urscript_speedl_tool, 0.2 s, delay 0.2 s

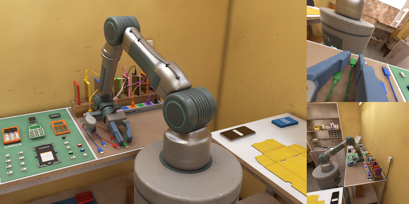R -108 601 1015, 43 33 -84, -89 -2 -46, 21. Base. Camera 622, 1 39 92, 100 -3 0

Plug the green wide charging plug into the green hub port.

speedl(in_tool([-0.001, 0.002, 0.001, 0.00, -0.02, 0.00]), a=5)
rq_move(196)
set_base([0.000, 0.000, 0.00])
